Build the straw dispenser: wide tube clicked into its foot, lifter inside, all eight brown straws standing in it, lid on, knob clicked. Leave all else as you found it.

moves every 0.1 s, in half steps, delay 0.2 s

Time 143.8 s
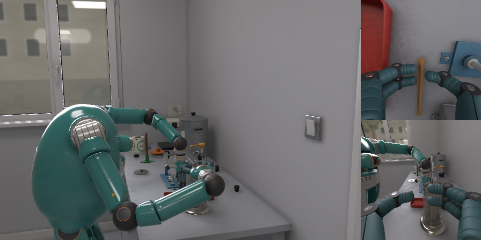C508 R514591552476500597597500524021t500480629i512518631m488518630e458614488 L501649644500600499473500596013t500516630i512485630m488485631e457562697

hold
hold
hold
L502502500
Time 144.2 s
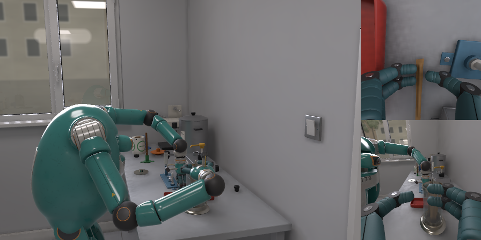C508 R514591552476500597597500524021t500480629i512518631m488518630e458614488 L501650644500600500472500596013t500516630i512485630m488485631e457563697

L504504500
L506506500
L508506500
L508506500
L508506500500498500500
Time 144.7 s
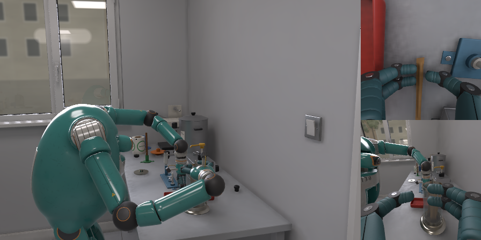C508 R514591552476500597597500524021t500480629i512518631m488518630e458614488 L502651645500600500472500596013t500516630i512485630m488485631e457563696

L506506500e506498492
L504508500
L502508500
L500510500
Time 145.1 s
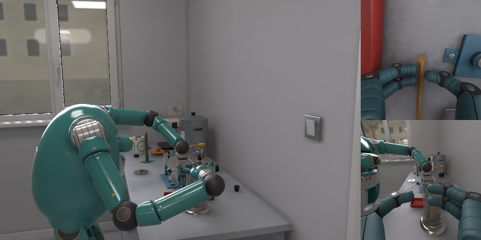C508 R514591552476500597597500524021t500480629i512518631m488518630e458614488 L503653645500600500472500596013t500516630i512485630m488485631e458564695

L500510500
L500500500
hold
hold
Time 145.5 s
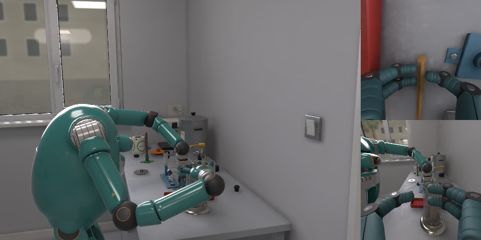C508 R514591552476500597597500524021t500480629i512518631m488518630e458614488 L503654645500600500471500596013t500516629i512485630m488485630e458564695

hold
Lm500500501
hold
Lt500499500i500501500m500502500
Lt500495500i500504501m500505500
L502500500m500505500
Li500505500m500505500
Lt500501500i500501500m500501500
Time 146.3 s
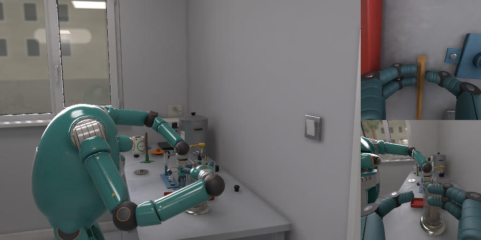C508 R514591552476500597597500524021t500480629i512518631m488518630e458614488 L503654645500600500472500596011t500515629i512486630m488487631e458564695

Lt500500499i500501499m500501499
Lt500498498i500501498m500502498
Li500501499m500501499
Lt500497499i500502499m500502499
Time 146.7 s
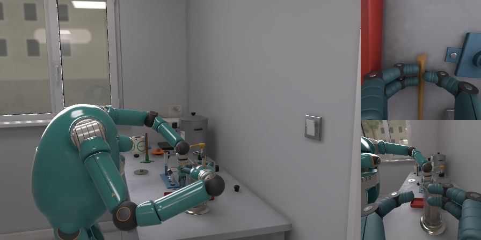C508 R514591552476500597597500524021t500480629i512518631m488518630e458614488 L504653645500600500472500596006t500512629i512489630m488490630e458564695

hold
Lt500496498i500503499m500503499
hold
L500496500
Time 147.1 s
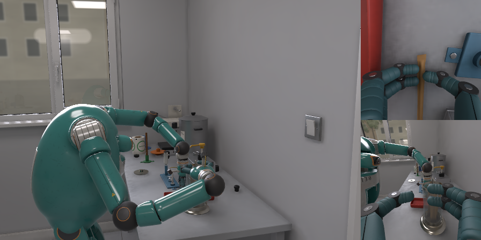C508 R514591552476500597597500524021t500480629i512518631m488518630e458614488 L504654645500600500471500596005t500512629i512489630m488490630e458564695

L500486500
L500466494498498500500
L500448486494496500500
L501428476486492500500
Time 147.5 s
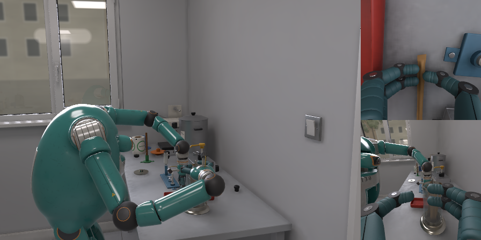C508 R514591552476500597597500524021t500480629i512518631m488518630e458614488 L504650644500600499471501596005t500512629i512489630m488490630e458562696

L499414464480488501500
L497406456478484501500e492460514
L497406452476484501500e492460512
L500406450474482501500
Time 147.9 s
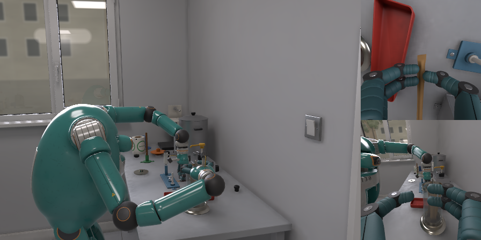C508 R514591552476500597597500524021t500480629i512518631m488518630e458614488 L503632637500599487463513592005t500512629i512489630m488490630e456555699

L500406450474482501500
L500410448472482503500
L502414448470480505500
L502416448470478505500
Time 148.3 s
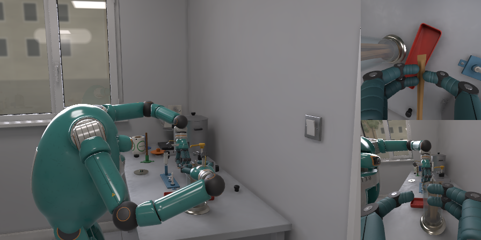C508 R514591552476500597597500524021t500480629i512518631m488518630e458614488 L503612625503595467451530582005t500512629i512489630m488490630e454549701

L502420448470478505500e494482504
L502422450468478507500e496484504
L503428452468478507500
L503436456470478507500
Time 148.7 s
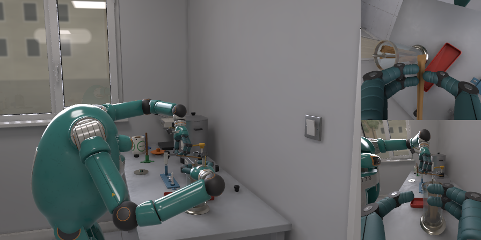C508 R514591552476500597597500524021t500480629i512518631m488518630e458614488 L503596615506586450439543567005t500512629i512489630m488490630e453546702

L505436458470480507500
L505440460470480509500
L505444464470478511500
L507450466470478511500
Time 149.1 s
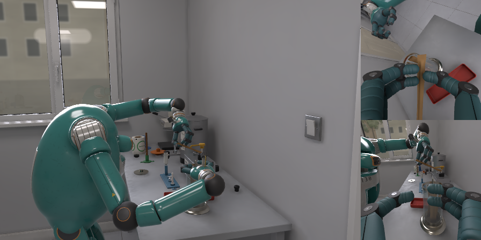C508 R514591552476500597597500524021t500480629i512518631m488518630e458614488 L505581605511573433427552545005t500512629i512489630m488490630e453545703

L509456470470480511500e496504504
L507458474470480513500
L509460476470480513500
L509468480470480513500
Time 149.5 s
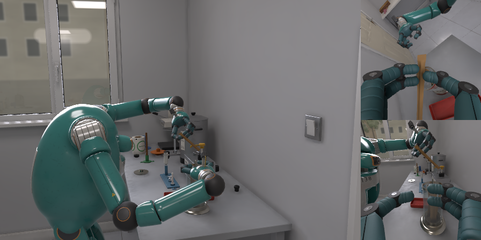C508 R514591552476500597597500524021t500480629i512518631m488518630e458614488 L506568597518556419416552518005t500512629i512489630m488490630e452546703

L511470482470480513500
L510474486470480513500
L510478490470480515500
L510484492470482515500t500495498i500504499m500504498
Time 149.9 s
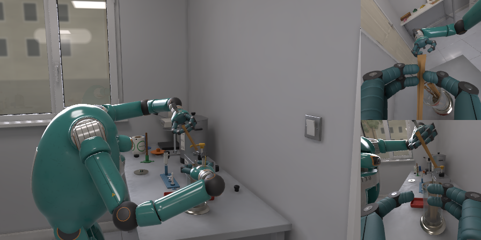C508 R514591552476500597597500524021t500480629i512518631m488518630e458614488 L508562593524541412411546497005t500512629i512489630m488490630e451548704

L510488494470482515500
L512494498469482517500
L512502500469482517500
L512512504471484517500
